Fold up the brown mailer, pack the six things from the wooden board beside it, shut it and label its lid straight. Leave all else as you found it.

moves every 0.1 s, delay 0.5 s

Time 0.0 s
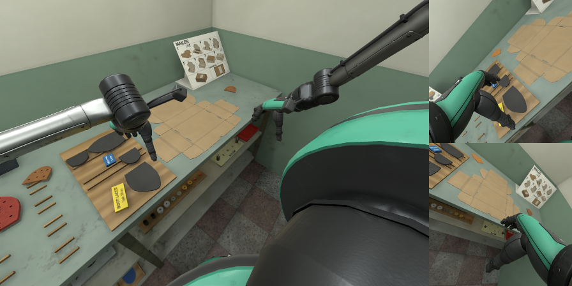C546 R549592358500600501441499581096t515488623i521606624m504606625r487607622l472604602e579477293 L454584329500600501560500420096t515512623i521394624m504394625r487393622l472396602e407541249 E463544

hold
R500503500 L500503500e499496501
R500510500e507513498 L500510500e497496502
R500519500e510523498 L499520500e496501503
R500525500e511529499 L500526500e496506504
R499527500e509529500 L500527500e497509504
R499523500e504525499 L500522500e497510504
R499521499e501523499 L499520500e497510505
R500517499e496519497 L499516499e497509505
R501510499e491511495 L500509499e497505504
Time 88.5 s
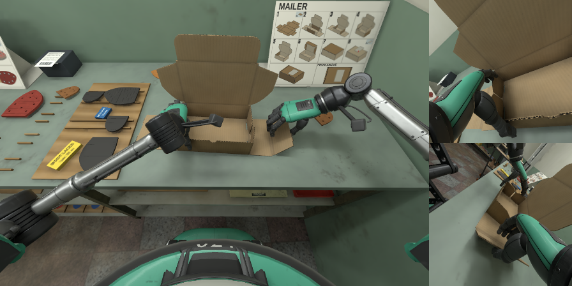C557 R556608330486599501401486507032t515521624i521567625m504569625r487567622l472571609e615566254 L478604334504597523521522405096t515523617i521383618m504382619r488382615l472386595e408584260 E500550

Ri500495500m500495500r500494500l500495500
Ri500495500m500495500r500494499l500495500
Ri500495500m500495500l500495500
Ri500494500m500495500r500498500l500495500 Lt500499500
Rm500495500l500496500
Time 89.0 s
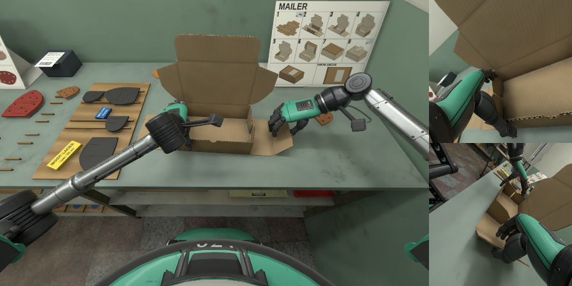C557 R556608330486599501401486507025t515521624i521561625m504561625r487558622l472563609e615566254 L478604334504597523521522405096t516524617i521383618m504382619r488382615l472386595e408584260 E500550

Rt500507500i500498499m500499500
Rt501515498i500495498m500498499 Lt499500500
Rt501522495i499492496m500497497r500496500l500496500
Rt502521494i499491496m500495497 Lm499521505
Rt501514495i499491496
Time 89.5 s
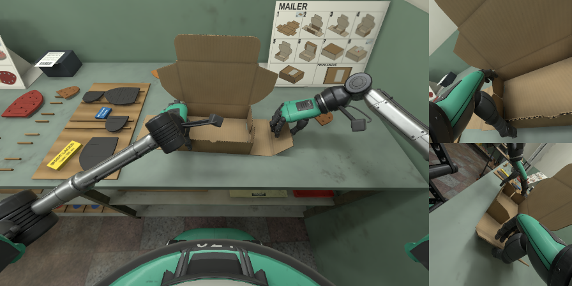C557 R556608330486599501401486507017t515521624i521553626m504553625r487551622l472555609e615566254 L478604334504597523521522405096t516523617i521383618m504382619r488382615l472386595e407584260 E500550

R499499501499500499500t501515495i499488495m500495499r501496498
R496495501499500496500r501495498
R491489501500500493500t502516495i499487495m501495499r501496498 Lt501500500
R485483502500500490500
R480480502499500488500
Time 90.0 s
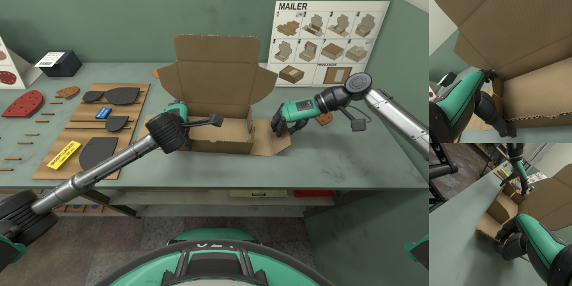C557 R556608330486599501401486507000t516534623i521549624m504550623r487549622l472550609e615566254 L478604334504597523521522405096t515523617i521383618m504382619r488382615l472386595e408584260 E500550

R475479503499501486500 Lt501501501
R472480503499501485500
R468483503499500484500 Lt502500500
R464486504499500484500t502517494m500496498l501498499 Lt500499500
R461491504499500484500 Lt501499500m500518505
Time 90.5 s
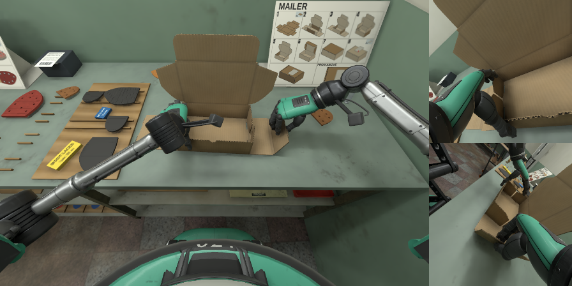C557 R552603331496600500400496507000t515534623i520547624m505548624r487547622l472549609e613565260 L478604334504597523520522405096t515523617i521383618m504384619r488382615l472386595e407584260 E500550

R463496504500500485500 Lm500516504
R475499503500500490500
Ri500491496m500498499r500499499 Lm500515504
R497503501 Lt499500500m499514504
hold
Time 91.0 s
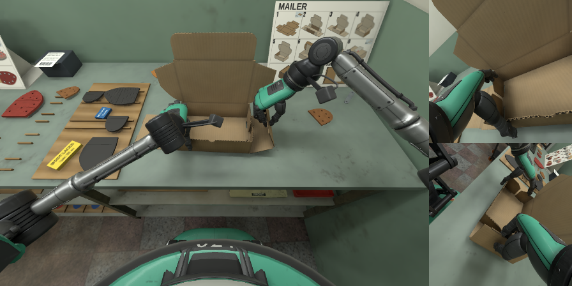C556 R538594332524597498403524507000t515533623i520546624m505547624r487547622l472550609e601564277 L478604334504597523520522405096t516524617i521383618m504386620r488382615l472386595e407584260 E500550

L500510499t498500500m499513504
Rt501515496i497494497m500499499r500499500l501499500 Lm499512504
Rt500505499i499498499r500499500 Lt498500500
Rt500499500i501500500m500501500r500501500l500501500 Lm500511503
Rt500499500i501501501m500501500 Lt498499500
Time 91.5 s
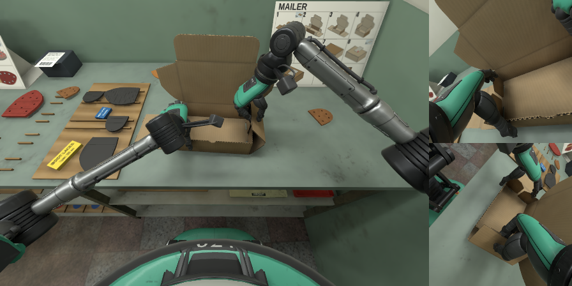C556 R531593332537593497407537507000t516532623i523545624m505546624r487547621l472550609e595563283 L478604334504597523520522405096t516523617i521383618m504386620r488382615l472386595e407584260 E500550

Rt500499499m500502500r500503500l501501499 Lm500511503
Rt500500499i500502500m500503500r500503500l500503500 Lm499510503
Rt500497500i500505499m500508501r500508500l500504499 Lt501500499
Rt500492500i501524501m500513500r499520501l498516500 Lm499509503
Rt500486500i501525500m500516500r500516501l499520500 Lt502500500
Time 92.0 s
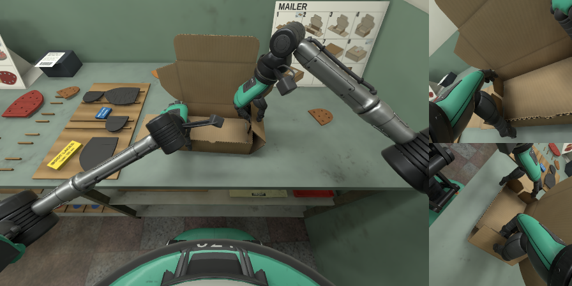C556 R531593332536593497407536507003t515529624i523546624m505547624r487547621l472551610e595563282 L478604333504597523520522405096t514524617i521383618m504385619r488382615l472386595e408585260 E500550

Rt500487500i500519500m500515501r501509500 Lt502500500m499508504
Rt500491500i498507500m500512501r501507499l501509500 Lt502500500
Rl501503500 Lt501500500
R500498501500500501500 Lt501500500m499508503
R505486498500500508500t500502500e513495493 Lt501501500
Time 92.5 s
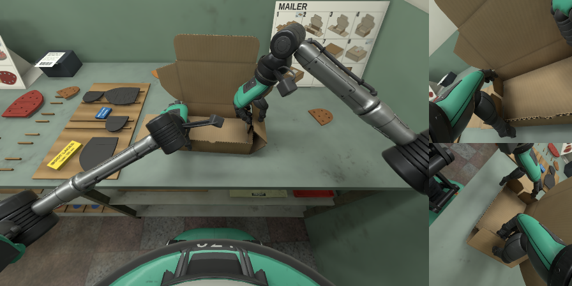C556 R531593332535593498407536507024t515520624i523560625m505558624r487563622l472562609e595563282 L478604333504597523521522405096t514523616i521383618m504385619r488382615l472386595e408585260 E500550

R510473495501500515500t500503500
R517473495501500519500t500504500
R520481498501500520500t500505500
R523489500500500520500t500505500 Lt500499500m500507503
R525494500500500520500t500505500
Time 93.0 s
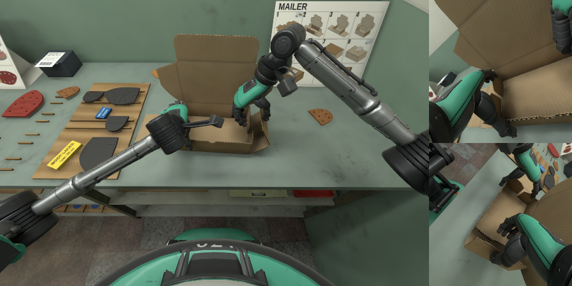C556 R531592332534594498406534507050t515508624i522572625m505572625r488572621l473575609e597563281 L479604333504597523520522405096t516523616i521383618m504384619r488382615l472386595e408585260 E500550

R528498500501500520500t500505500
R530501500501500520500t500505500
R531505499500500520500t500505500 Lt501500501
R531508499500500519500
R532510499501500519500 Lt499500500
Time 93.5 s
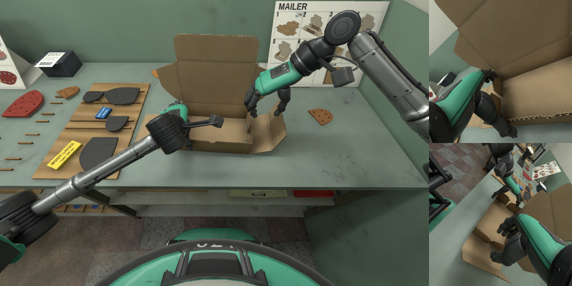C556 R539582330501600500400501507043t515514624i521572625m505573625r488572621l473575609e610562267 L478604333504597523520522405096t516523616i521383618m504383619r488382615l472386595e408585260 E500550

R532512500501500519500 Lt499500500
R533519500500500520500
R532527499500500519500 Lm499507503
R523539499500499515500
R510544500500499510500
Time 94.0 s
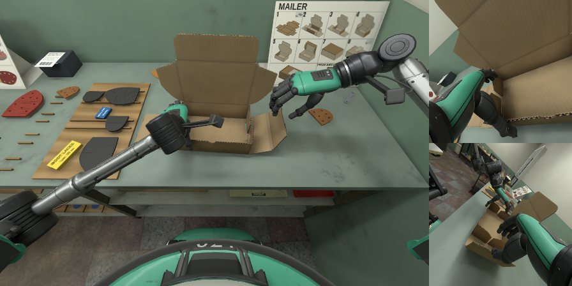C556 R553583329466594503406466507037t515521624i521572625m505573625r488572621l473575609e618564251 L478604333504597523521522405096t516524617i521383618m504383619r488382615l472386595e408585260 E500550

R488531502
R472512503500500501500 Lm499507504
R463499504 Lm500506504
R462497504e495504504
R462495504500500501500 Lt500499500
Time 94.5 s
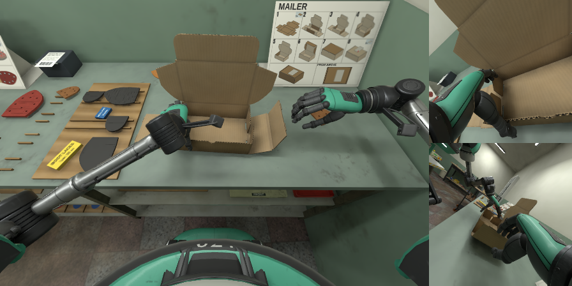C556 R567595328438578505422438505036t515521624i521572625m505573625r488572621l473575609e613573246 L478604333504597523521522405096t515524617i521383618m504383619r488382615l472386595e407585260 E500550

R463494504m499500500
R462496504499500500500m499500501 Lm500507503
R463499504499500497500i499501501
R467501503499500491500 Lt501500500m500508503
R473502503499500484500
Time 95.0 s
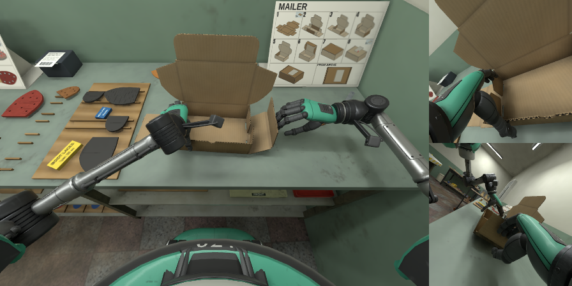C556 R552599329436577505424436505036t515521624i521572625m505572625r488572621l473575609e610577248 L478604333504597523521522405096t515524617i521383618m504382619r488382615l472386595e408585260 E500550

R480503503499500481500m501501500
R486503503499500481500 Lt500501500
R490505502499500481500 Lm500508502
R492507502499500481500t500500501
R493511502499500481500m500501501 Lt501500500
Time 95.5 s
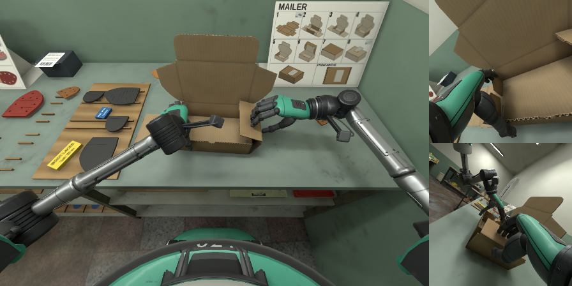C556 R535598330442581503419442506036t515521624i521573626m504572625r488572621l473575609e607578253 L478604333504597523521522405096t515523617i521383618m504382619r488382615l472386595e408585260 E500550

R495513502499500481500
R496517501499500481500t500501500 Lm500509504
R498519501499500482500i501500499m499499500
R501518501499500487500i501499499
Rm499495501e500498503 Lt499500500m500510504
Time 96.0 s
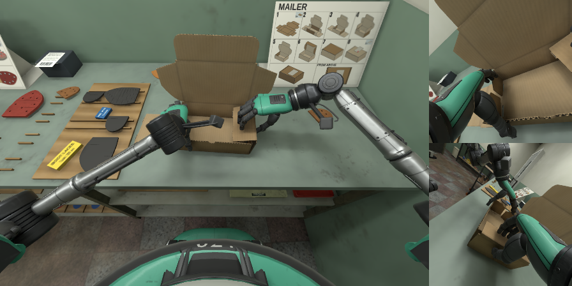C556 R530601331473596502404473507037t515520624i520573626m505573625r488572621l473575609e606573262 L478604333504597523521521405096t515524617i521383618m504382618r488382615l472386595e408585260 E500550

Rt500507499m500500501r500498500l500498500 Lm500511504
Rt501510498i500496500m500499501 Lm500512504
Rm500499501
hold
Rt500508499r500499500 Lm500512505
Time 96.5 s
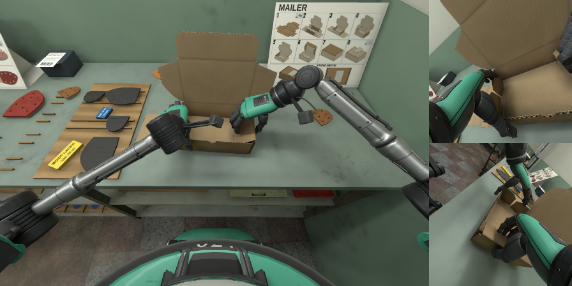C556 R528604332497600502400497507041t515519625i521575625m504576624r488572621l473575609e604571268 L479605334504597523521521404096t516524617i521383618m504380618r488382615l472386595e408585261 E500550

R505516501496500496500 L500504501t500498501i500503502m499509504r500502502l500503502
R506516500491500499500 L499487498t500491505i500509505m499511506r500508505l500508506
R506516499484499502500r500499500 L496470497495501500500t500488507i500512507m499515507r500512506l500511508
R507515497480498504500r500500501 L484469505493505501500i500511505m500512504r500512504
R507515496479497505500r500500501 L470482515489510503500i500505503m500504502r500504502
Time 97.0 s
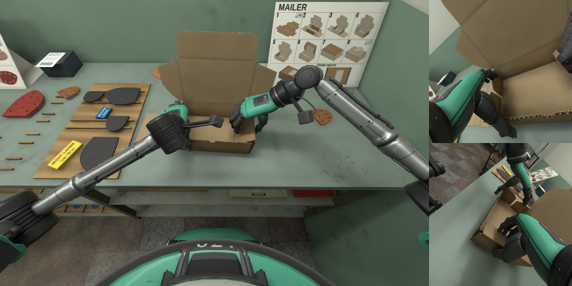C556 R528604332496600502400496507040t515521624i521576625m504577624r488572621l473573609e605571268 L478604334504597523521521405096t515524617i521383618m505381618r488382615l472386595e408585261 E500550

R507515494479498505500r500500501 L460490521487513504500t500496501i500504501m500503500r500503501e473474502
R505513494479498505500 L461495520488513504500t500497501m500501500
R505512494479498505500r500499500 L473514514492509503500
R504511495480497505500 L487536507496505501500t500498501
R503510495486498503500r500499500 L497549502t500499500
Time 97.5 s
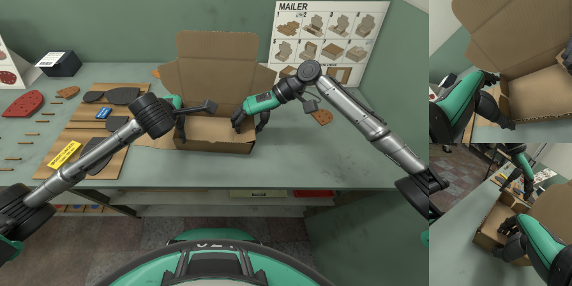C557 R529604330487597481401488505039t515523624i521574625m504580625r487578621l473573609e601572270 L472594334503599513514512402096t515512623i521398625m504396625r488395621l472398603e404580263 E500550

L500550500
R501502499t500504499i500496499m500497499r500499500 L500541500
Rt500504499i500495499 L500530499
Rt500505499m500497500 L500516499
Rt500506499i500495500r500498500l500499500
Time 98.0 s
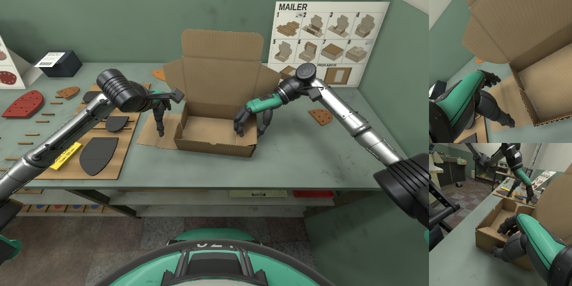C557 R530607327478585453403478507033t516526624i521572625m504577625r487580622l473574609e594574274 L460605339500600500499500400096t515509624i521398625m504397625r488397622l472398604e397576259 E500550

Rt501507499i500494500m500497500 L500511499
Rt501508498i500493499m500496499r500498500l500498500 L500511499
Rt501510497i500492498m500495499r500498500l499500500 Lt501500500m501499502
Rt501512497i500491498m500495499r500498499
Rt501513497i500491498r500497499l500499500 Lt502499500
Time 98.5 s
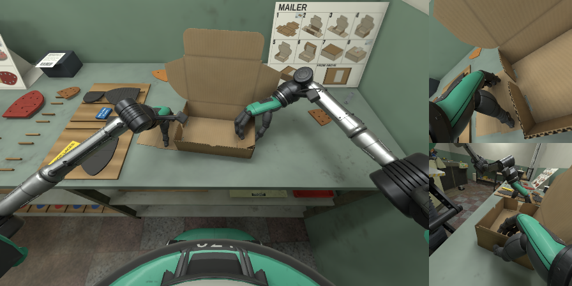C556 R531607327478585452402479507030t515528623i521571625m504575625r487579622l473573609e594574275 L460616340500600503499503400096t514509624i521398625m504398624r488397622l472398604e397579256 E500550

Rt501514496i500491498 Lm501498502
Rt501515496i500490498m500495499
Rt501516495i499489497r500498500l500499500 Lt501501499m501497502
R500501500t501517495i499488497m500494499 L500511498496500500500t501504499m501497502
R502501496500502500500t501518494l500499500
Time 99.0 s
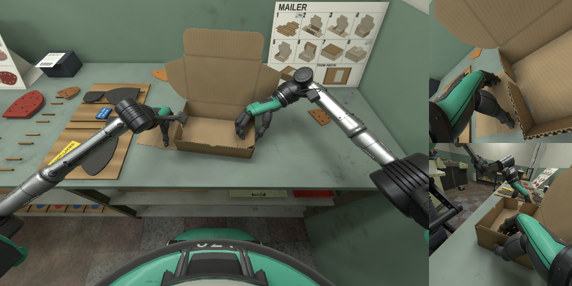C556 R531607327478585451403479507027t516530623i521570625m504573625r487575621l472573609e594574275 L460616340500600503500503400096t514509623i521398625m504399624r488397622l472398604e397579256 E500550

R504502493500504500500t502519494i500487497m500494498r500498500l500499500 Lt502503499m501496502
R506502491500505500500t502519494i500486497m501493498r500497500
R506502492499504500500t502518494i500483496m501491498l500498500
R506504496t502517494i500482495m501490497r501496499 Lt501500500m499496501
R505506499t502517494i500480494m500489497r501495499 Lm498496501
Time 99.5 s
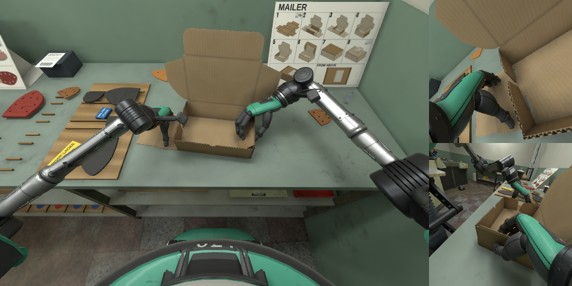C556 R531607326478585452403479508025t515531623i520569625m504573625r487574621l473571609e595574274 L460616340500600504500504400096t515510623i521398625m504399625r488397622l472398604e397579255 E500550

R505508500t502517493l500498500 Lm497496501
R505509500t501517493i499479493m500489496l500497500 Lt500500499
R505510500 Lm496496500
R505511500t501516494i499477493r500496499 Lt499501500
Rl500497499 Lm495497500
